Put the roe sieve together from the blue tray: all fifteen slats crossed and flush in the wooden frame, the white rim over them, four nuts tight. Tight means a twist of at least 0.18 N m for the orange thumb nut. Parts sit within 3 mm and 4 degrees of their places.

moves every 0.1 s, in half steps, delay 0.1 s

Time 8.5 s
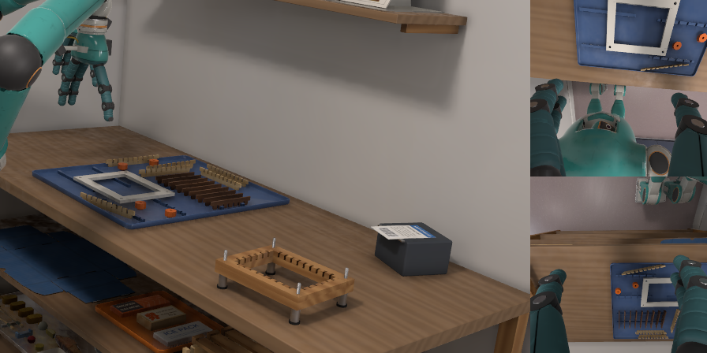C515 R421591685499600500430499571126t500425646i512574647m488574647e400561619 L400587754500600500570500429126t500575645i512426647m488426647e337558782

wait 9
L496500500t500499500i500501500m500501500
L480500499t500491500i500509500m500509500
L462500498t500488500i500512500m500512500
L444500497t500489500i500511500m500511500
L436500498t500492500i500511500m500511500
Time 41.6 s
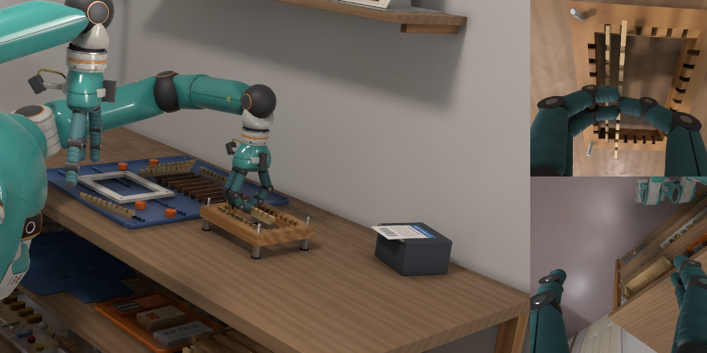C515 R440591576500600501497499600126t500425646i512574647m488574647e380561541 L505639700500600500578500562000t500509629i512493630m488493630e453591754

L498514500
L500516500
L500514502
L500510502
L502506498
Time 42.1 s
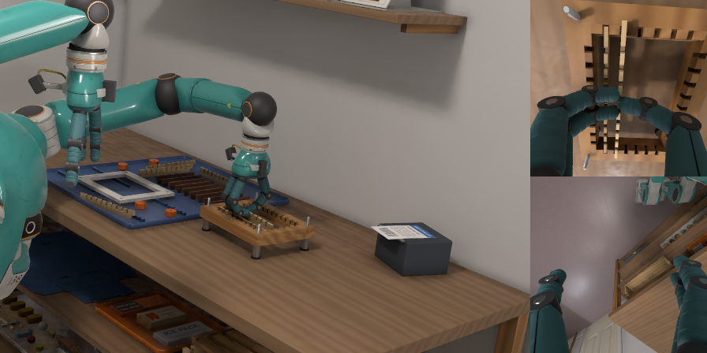C515 R440591576500600501497499600126t500425646i512574647m488574647e380561541 L505643701498600503578499562000t500509629i512493630m488493630e454592753

L504504496
L502504498496500496500
L500506500494500494500
L498504502
hold
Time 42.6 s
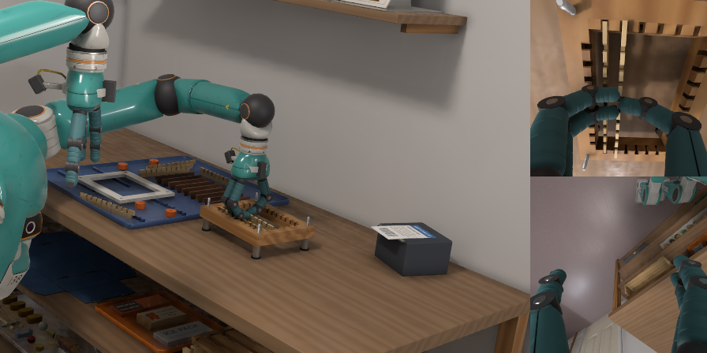C515 R440591576500600501497499600126t500425646i512574647m488574647e380561541 L505644700501600500578499562000t500509629i512493630m488493630e454593754

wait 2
Lt500486490i500511494m500511494
Lt500495497i500504498m500504498
Lt500501500i500499500m500499500
Lt500502500i500498500m500498500
Lt500503500i500496500m500496500
Lt500503499
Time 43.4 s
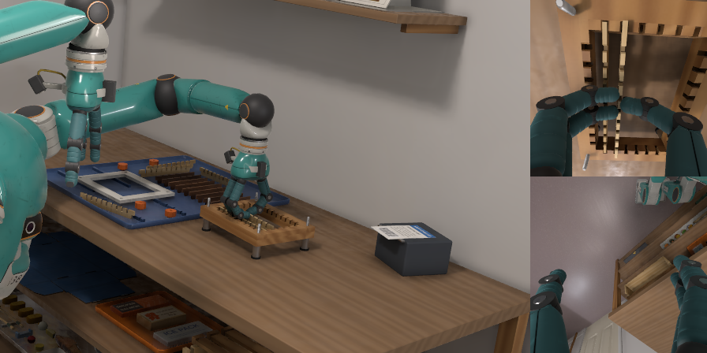C515 R440591576500600501497499600126t500425646i512574647m488574647e380561541 L505644700501600500578499562001t500511629i512493630m488492630e454593754

hold
Lt500501500i500497501m500497501
Li500497501m500497501
Li500496502m500496502
Lt500499500
L500500498
L500496498
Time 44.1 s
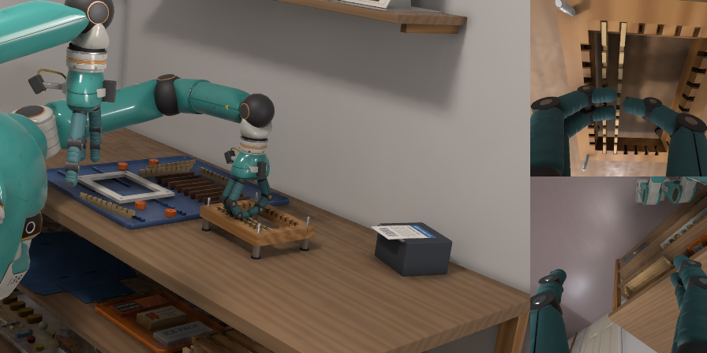C515 R440591576500600501497499600126t500425646i512574647m488574647e380561541 L505644700501600500578499562006t500513629i512490629m488489629e454593754

L500480498i500497502m500497502
L500460500
L498448506i500499500m500500499
L497448518t500501500i500501499m500501499
L491468547t500501501
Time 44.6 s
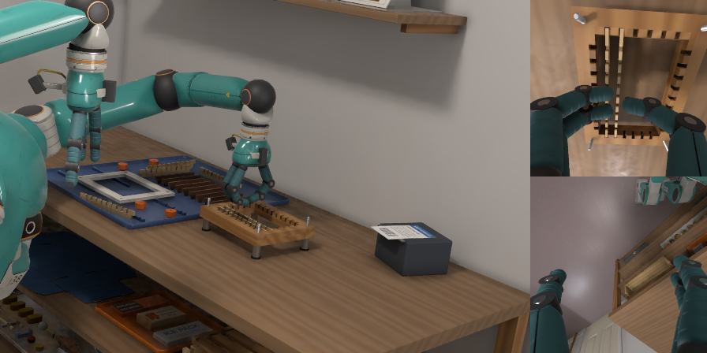C515 R440591576500600501497499600126t500425646i512574647m488574647e380561541 L505635701501600501579499562009t500513629i512487631m488487631e453590754

L486492577500498500500i500501500
L482506597
L480508603500498500500
L480510603e447504559
L480510603e445500553
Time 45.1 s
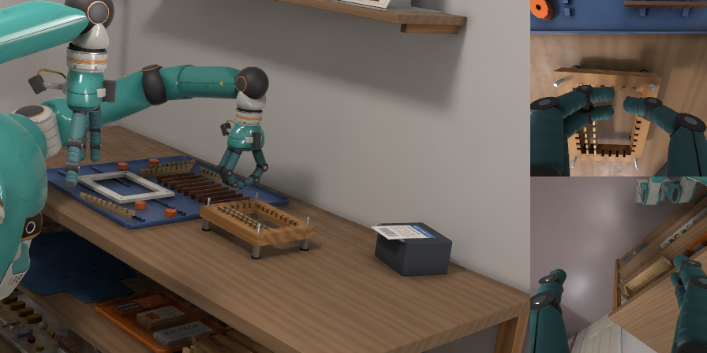C515 R440591576500600501497499600126t500425646i512574647m488574647e380562541 L500634724501600500578499563009t500514629i512488631m488487630e443591767

L480510603500498502500
L480510605
L480510605500498500500
L480510603500498500500
L480510603500498500500
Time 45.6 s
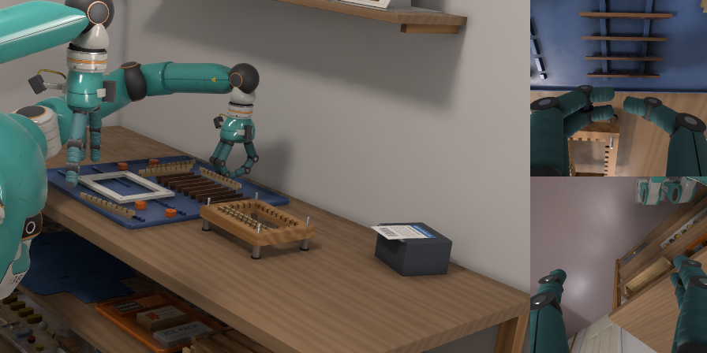C515 R440591576500600501497499600126t500425646i512574647m488574647e380562541 L495637753501600500577500564009t500514629i512488631m488487630e428593780

L480510603
L480510603502496500500
L480510603
L480510605
L480510603500498502500
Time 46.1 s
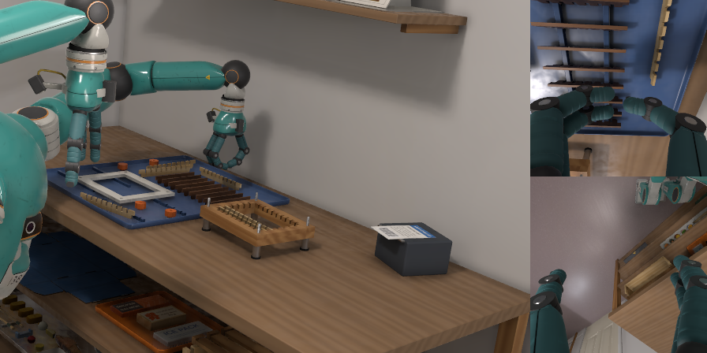C515 R440591576500600501497499600126t500425646i512574647m488574647e380562541 L489640781500600500575500566009t500514629i512488631m488487630e417595787

L482510597
L483510587
L488516563
L492520539502498500500
L497514518
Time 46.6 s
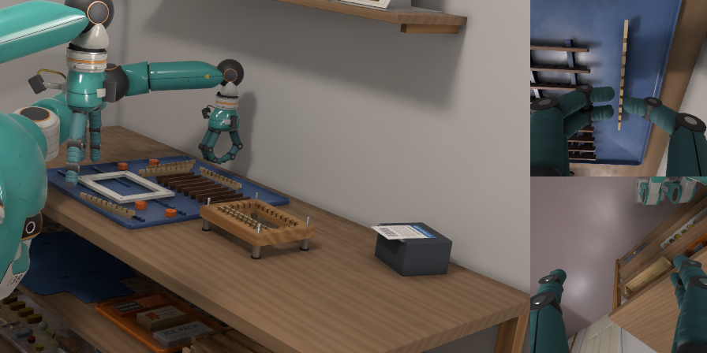C515 R440591576500600501497499600126t500425646i512574647m488574647e380562541 L485643804499600499575501567009t500514629i512488631m488488630e413597789

hold
hold
hold
L500514500
L500526500500500498500
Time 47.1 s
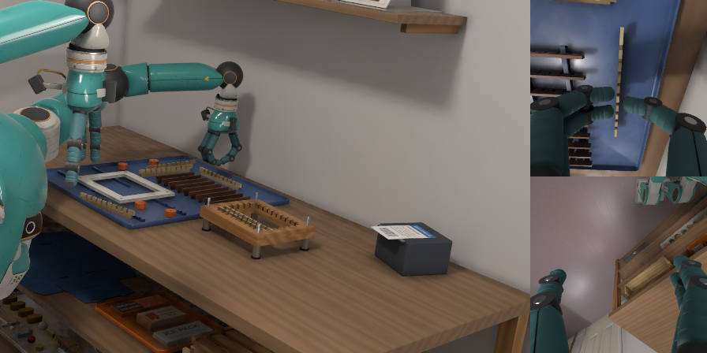C515 R440591576500600501497499600126t500425646i512574647m488574647e380561541 L485645805500600500574500567009t500514629i512488631m488488630e413597789

L498530498
L498530498
L500528500
L500522500
L500512500
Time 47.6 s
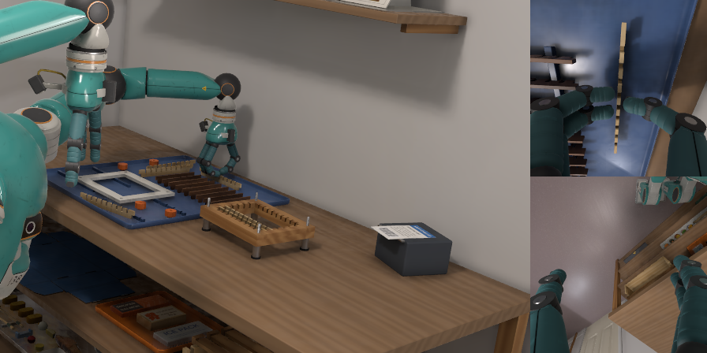C515 R440591576500600501497499600126t500425646i512574647m488574647e380561541 L485653805500600500574500567009t500514629i512488631m488488630e411598790

hold
hold
Lt500496500i500504500m500504500
Lt500495500i500505500
Li500505500m500505500
Lt500496500i500505500m500505500
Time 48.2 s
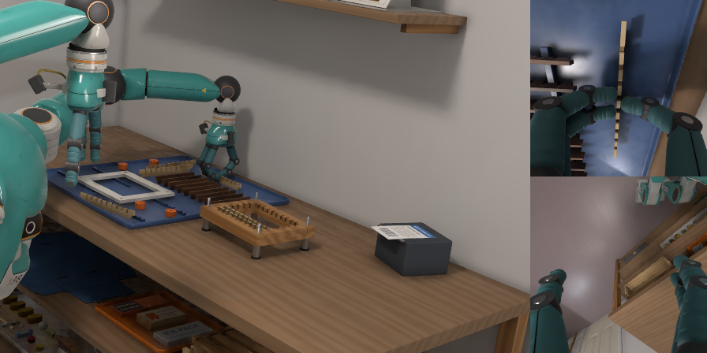C515 R440591576500600501497499600126t500425646i512574647m488574647e380561541 L485654805500600500574500567002t500510630i512491631m488490630e411598790

Lt500500499i500501499m500501500
Lt500493495i500506496m500505497
Lt500487489i500511492m500510493
Lt500482486i500515490m500514490
hold
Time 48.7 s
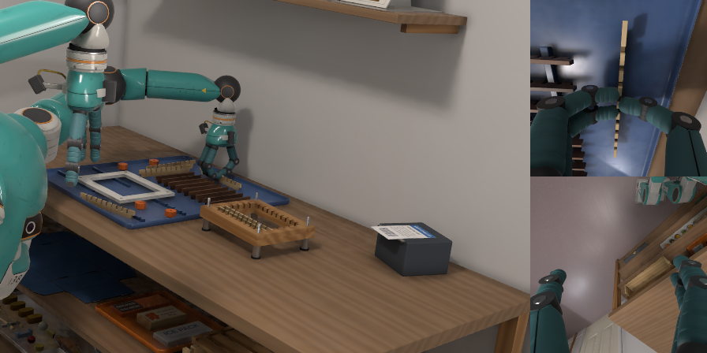C515 R440591576500600501497499600126t500425646i512574647m488574647e380561541 L485653805500600500574500567000t500509628i512493630m488493630e411598790

Lm500514491
Li500516490
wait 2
L500480500
L500460498e504486496
L501450490
L505452478
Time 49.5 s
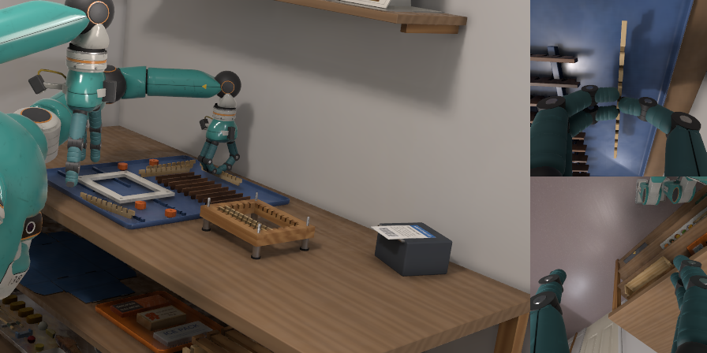C515 R440591576500600501497499600126t500425646i512574647m488574647e380562541 L485649805500600500574500567000t500508628i512493630m488493630e412597790

L511464453
L520474425500502500500
L523478411
L523478405500502502500
L522478403
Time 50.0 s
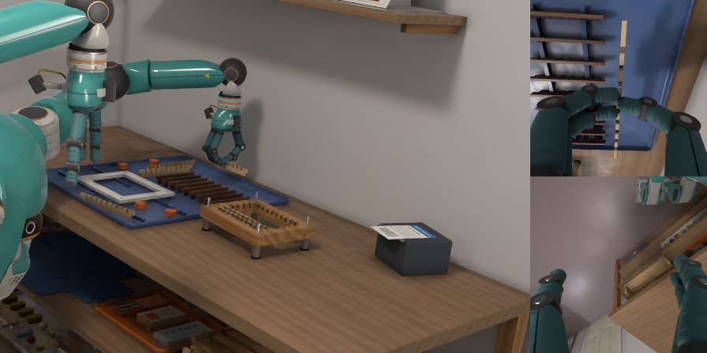C515 R440591576500600501497499600126t500425646i512574647m488574647e380562541 L488640790501600500575499566000t500508628i512493630m488493630e414595788

L522480403498502500500
L522480401e533488480
L522482401500502500500e541482474
L522484403500502500500e544488471
L522488401e550494467
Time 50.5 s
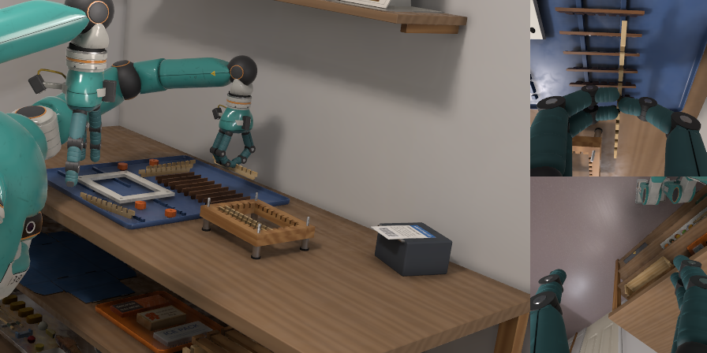C515 R440591576500600500497500600126t500425646i512574647m488574647e380561541 L494634763500600501576499565000t500508628i512493630m488493630e424592783

L522492401498502500500e548494465
L522494401e548492461
L524496400500502500500
L524500400500502500500
L522498401498502500500
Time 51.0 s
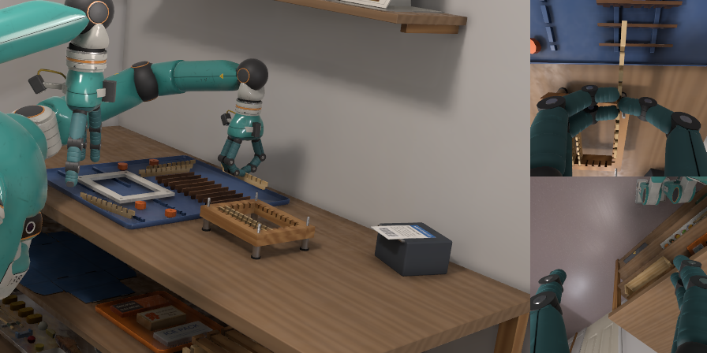C515 R440591576500600500497500600126t500425646i512574647m488574647e380561541 L501632735500600500577500564000t500508628i512493630m488493630e438590772

L522498403498502500500
L523500407
L521504413500502500500
L514514431
L509524455e516502473
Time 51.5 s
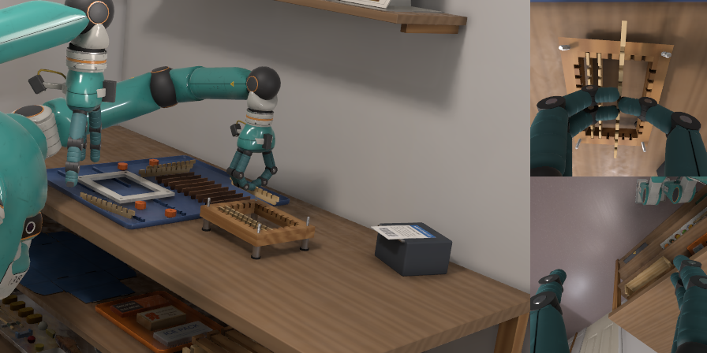C515 R440591576500600500497500600126t500425646i512574647m488574647e380561541 L507632709499600500578500563000t500508628i512493630m488493630e451590756

L505534480
L502534494
L500524500
hold
hold
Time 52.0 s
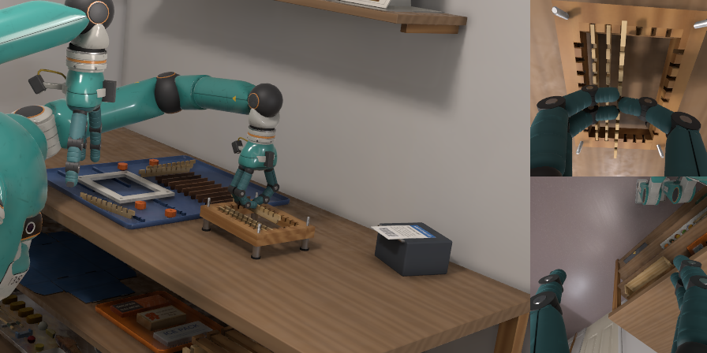C515 R440591576500600501497499600126t500425646i512574647m488574647e380562541 L508639703500600500578500562000t500508628i512493630m488493630e454592753

hold
L498506502502500502500
L498510502506500504500
L500514502
L500516500
L500514502
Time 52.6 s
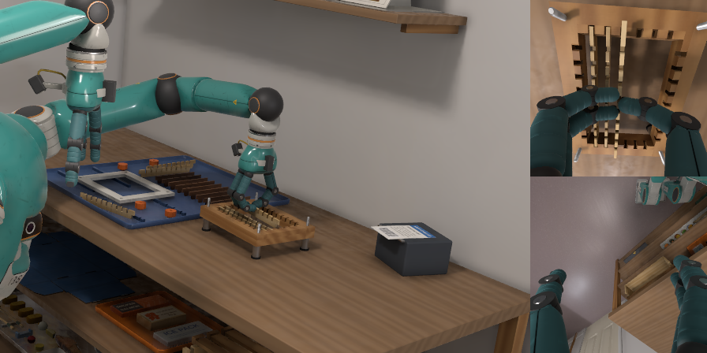C515 R440591576500600501497499600126t500425646i512574647m488574647e380562541 L508641703498600503578500562000t500508628i512493630m488493630e455592752

L500510502
L502506498
L502504496
L502506498498500498500
L500506500494500494500
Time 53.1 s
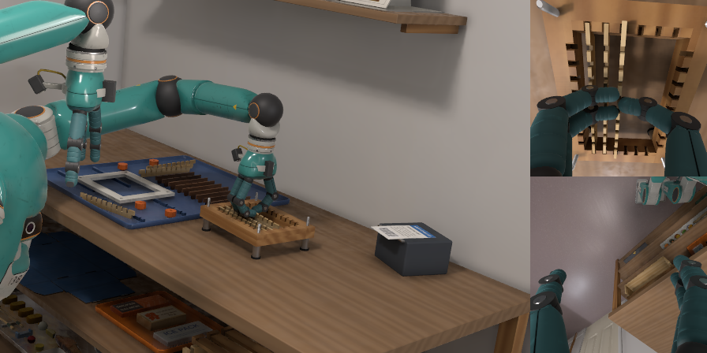C515 R440591576500600501497499600126t500425646i512574647m488574647e380562541 L508644703498600503578500562000t500509629i512493630m488493630e455594752

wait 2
L500504500
hold
Lt500487491i500512493m500511493
Lt500495497i500504498m500504498
Lt500501500i500499500m500499500
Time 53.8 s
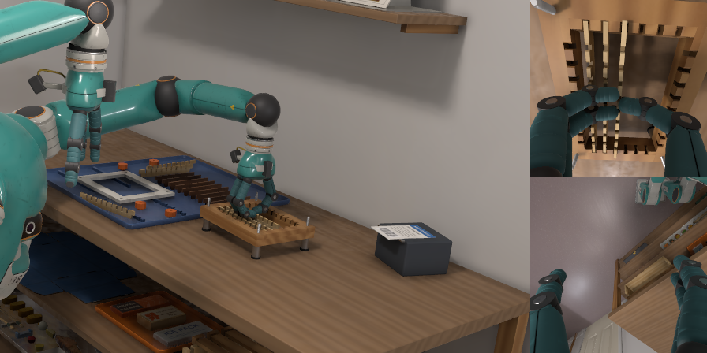C515 R440591576500600501497499600126t500425646i512574647m488574647e380562541 L508644703501600500578500562000t500509629i512493630m488493630e454594754

Lt500502500i500498500m500498500
Lt500503500i500496500m500496500
hold
Lt500502500
Li500497502m500497501
